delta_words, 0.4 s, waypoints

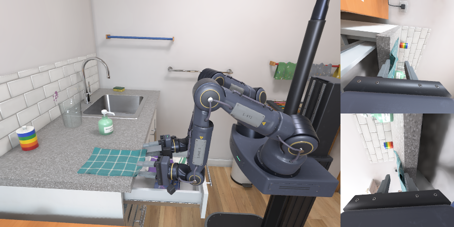R -98 514 766, -98 11 -14, 11 99 0, 39. L -103 514 630, -97 10 21, -11 -99 0, 40. Base. Camera 1451, 1 39 92, 100 -3 0

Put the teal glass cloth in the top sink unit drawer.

R left 6 up 3 away 1 tipaway 0 close 3 L left 6 up 3 tipaway 0 close 4 B500500500
